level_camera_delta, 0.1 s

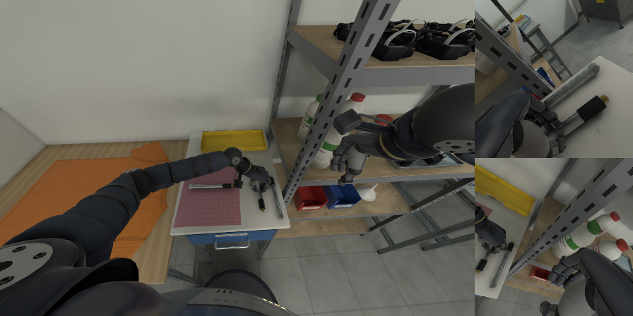R 246 310 224, -3 99 -14, 20 14 97, 31, tips 15 24 124, 21 70 125, 4 70 125, -12 71 122, -28 72 109. L 97 615 357, 5 100 -4, -100 5 0, 14, tips 16 -32 124, 21 -60 126, 4 -60 125, -13 -59 122, -28 -56 109. Base. Camera 632, 0 75 66, 100 0 0

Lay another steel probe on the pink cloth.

R500500500500500500499t500500500i500500500r500500500l500500500 L494481501500498500486t500482494i499511496m500503499r500503499l500500500 B500500500
